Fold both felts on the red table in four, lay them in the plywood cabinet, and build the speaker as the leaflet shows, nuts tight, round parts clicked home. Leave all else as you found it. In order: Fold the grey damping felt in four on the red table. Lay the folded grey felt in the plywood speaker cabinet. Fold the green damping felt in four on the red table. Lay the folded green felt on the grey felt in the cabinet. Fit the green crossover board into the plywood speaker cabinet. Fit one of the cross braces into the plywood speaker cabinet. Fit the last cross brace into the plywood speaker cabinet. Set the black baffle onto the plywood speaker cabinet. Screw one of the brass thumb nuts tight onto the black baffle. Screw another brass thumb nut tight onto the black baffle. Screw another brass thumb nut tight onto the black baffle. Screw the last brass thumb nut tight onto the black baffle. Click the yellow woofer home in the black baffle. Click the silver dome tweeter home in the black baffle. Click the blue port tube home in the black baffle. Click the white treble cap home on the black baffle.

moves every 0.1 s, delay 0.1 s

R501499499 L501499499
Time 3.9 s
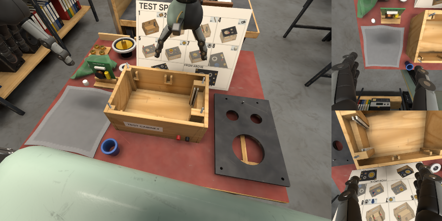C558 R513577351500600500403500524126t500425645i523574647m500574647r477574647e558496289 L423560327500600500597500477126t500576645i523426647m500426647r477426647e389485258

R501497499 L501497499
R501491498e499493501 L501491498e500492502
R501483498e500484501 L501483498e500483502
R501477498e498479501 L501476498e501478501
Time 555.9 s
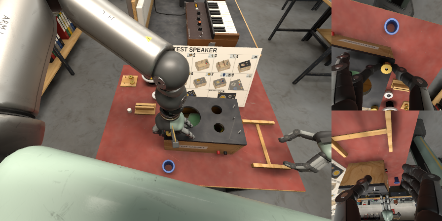C558 R607630285443582507488500401070t500455645i523544647m500543647r477543647e643554207 L504629304500600499400500500020t500520644i523414641m500481646r477411640e444525333

L499499500500552500500
L500499501500552500500e503492498
L500499500500553500500i500500499
L500499500500553500500
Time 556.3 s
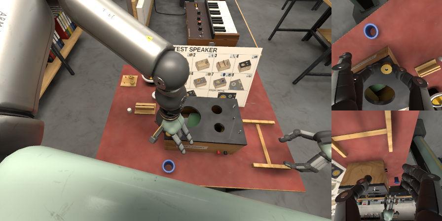C558 R607630285443582507488500401070t500455645i523544647m500543647r477543647e644554207 L503629305500600500428500570020t500520644i523416643m500482646r477413641e445522332

L500498500500552499500i500501500e502493497
L501498499500552499500i500504502
L501499499500552500500i500506503
L501499499500552500500e503493497
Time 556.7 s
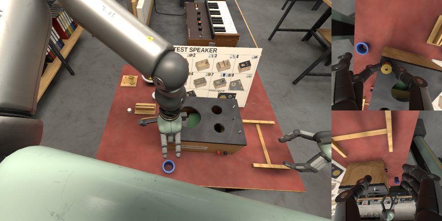C558 R607631285443582507488500401070t500455645i523544647m500543647r477543647e644554207 L503630305500600500499500600020t500520644i523418643m500482646r477413641e446520331

L500498498500552499500
L500498498500552499500e503493496
L500499497499552500500
L500499497499553500500
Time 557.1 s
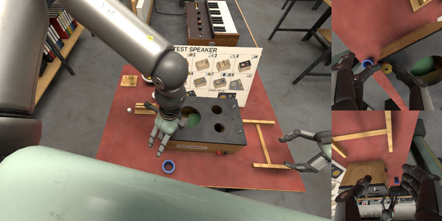C558 R607630285443582507488500401070t500455645i523544647m500543647r477543647e643554207 L503629305500600500569500573020t500520644i523422645m500482646r477413641e447517329

L499498497500552500500e503492496
L499498497500552500500
L499499496500552500500
L498499497499552500500e503492497
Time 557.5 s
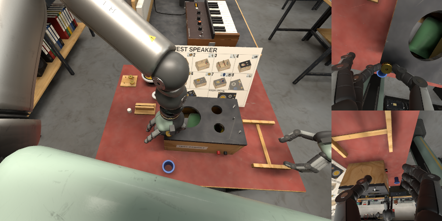C558 R607630285443582507488500401070t500455645i523544647m500543647r477543647e643554207 L504629305500600500600500503020t500520644i523422645m500482646r477413641e448514328

L497498497499552500500
L497499497499552500500
L497499497499552500500e503493496
L496498497500552500500
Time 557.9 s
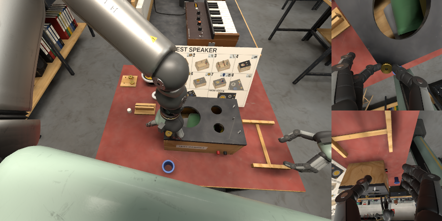C558 R607630285443582507488500401070t500455645i523544647m500543647r477543647e643554207 L504630305500600500574500433020t500520644i523422645m500482646r477413641e449512327

L496498498500552500500
L496499498499553500500
L496499499499551500500e504492495
L496498499500541500500
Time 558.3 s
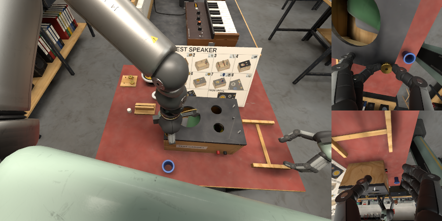C558 R607630285443582507488500401070t500455645i523544647m500543647r477543647e643554207 L504629305500600500504500400020t500520644i523422645m500482646r477413641e450509326

L496498499500530500500
L496499500500516500500
hold
L496498500
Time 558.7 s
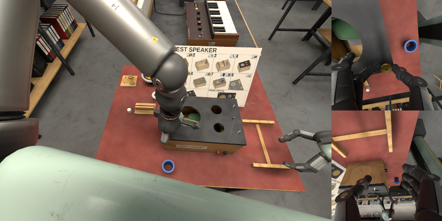C558 R607630285443582507488500401070t500455645i523544647m500543647r477543647e643554207 L504630305501600500460500408020t500520644i523422645m500482646r477413641e451507324

L496498500500500501500
hold
hold
Lt500479491m500531484
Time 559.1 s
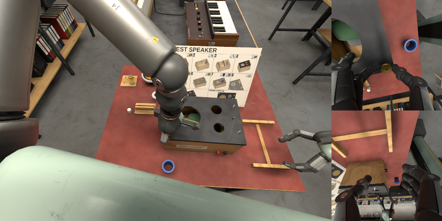C558 R607630285443582507488500401070t500455645i523544647m500543647r477543647e643554207 L504630304500600500459500409020t500520644i523422645m500482646r477413641e452507324

Lt500493497m500512496
L496499500t500501500m500500501
Lm500500499
Lm500500499
Lt500500499
Lt500503500m500499500
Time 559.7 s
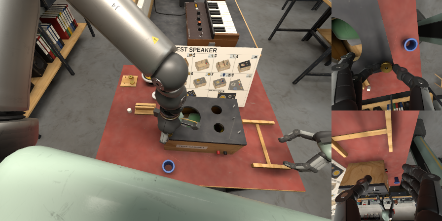C558 R607630285443582507488500401070t500455645i523544647m500543647r477543647e643554207 L504629305500600500459500409025t500522644i523422645m500479646r477413641e452507324

Lt500504500m500498500
Lm500498500
Lt500501500
Lt500501500i500488494m500499500r500492495
Li500484491m500499500
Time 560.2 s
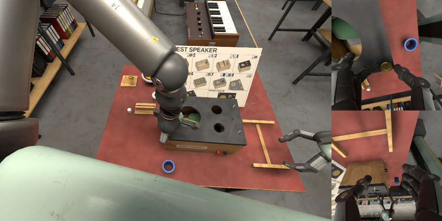C558 R607630285443582507488500401070t500455645i523544647m500543647r477543647e643554207 L503629305500600500459499409031t500525644i523422645m500476646r477413641e452507324

L499499499500496500500t500501500i500485491r500492494
L499499499500477500500i500489492m500499500r500492494
L499500499501456500500i500491492r500492493
L499500500501447500500i500493494e497506504
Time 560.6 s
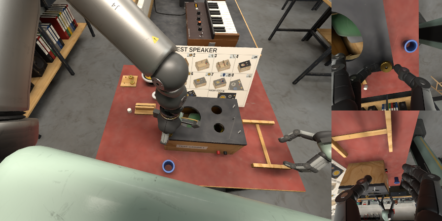C558 R607630285443582507488500401070t500455645i523544647m500543647r477543647e643554207 L504629305500600499474499404032t500526644i523405636m500476646r477404635e451508325

L499499499500445500500i500495496r500496497
L499499499500445500500
L499500499501445500500i500499499e497507505
L499500499501445500500
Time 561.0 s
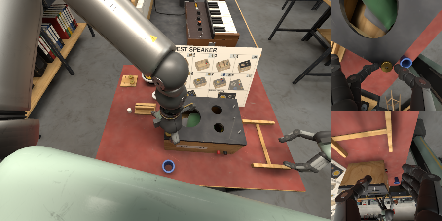C558 R607630285443582507488500401070t500455645i523544647m500543647r477543647e643554207 L504629305500600499552500414033t500526644i523398629m500475646r477398629e450511326

L498499499500444500500e498506503
L499499499500444500500
L499500499501445500500
L499500499501445500500e498507503
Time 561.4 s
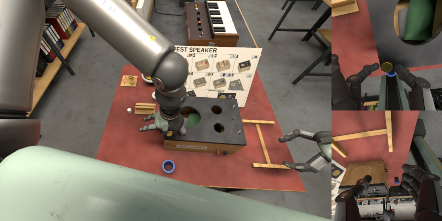C558 R607631285443582507488500401070t500455645i523544647m500543647r477543647e643554207 L504629305500600499598500481033t500526644i523398629m500475646r477398629e448514328

L499499500501445500500
L499499499500445500500
L499500499500444500500e499505503
L499500499501444500500
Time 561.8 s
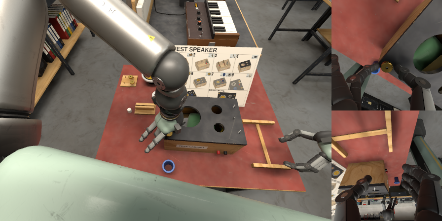C558 R607630285443582507488500401070t500455645i523544647m500543647r477543647e643554207 L504629305500600500581500559033t500526644i523397629m500475646r477398629e447517330

L499499499501445500500
L499499499500445500500
L499499500500444500500e497507503
L499500500501445500500
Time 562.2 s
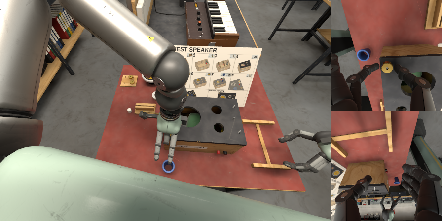C558 R607630285443582507488500401070t500455645i523544647m500543647r477543647e643554207 L504629305500600500510500600033t500526644i523397629m500475646r477398629e446520331

L499500499501445500500e499506503
L499499499500445499500
L499499499500444499500e497506502
L498500499500445500500
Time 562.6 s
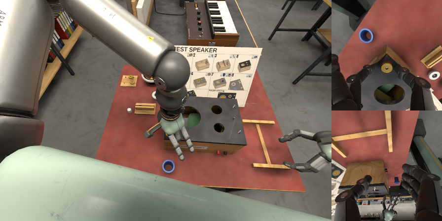C558 R607630285443582507488500401070t500455645i523544647m500543647r477543647e643554207 L504629305500600500433500574033t500526644i523397629m500475646r477398629e445522332

L498500499500445500500
L499499499500445500500e499507502
L499499499500445500500
L499500499501445500500e500505502
